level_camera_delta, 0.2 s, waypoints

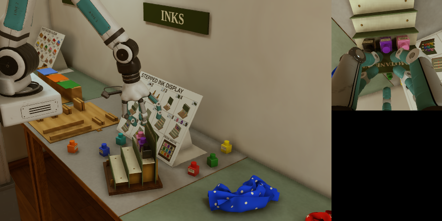R -90 529 1187, 15 99 5, 69 -14 71, 58, tips 0 -25 147, 23 -8 147, 12 16 147, -38 53 147, -23 -7 147. Base. Camera 1617, 0 38 92, 100 0 0

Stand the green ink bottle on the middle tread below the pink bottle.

R501496500500500500501t500500500i500499500m500500500r500500500l500500500 B500500500
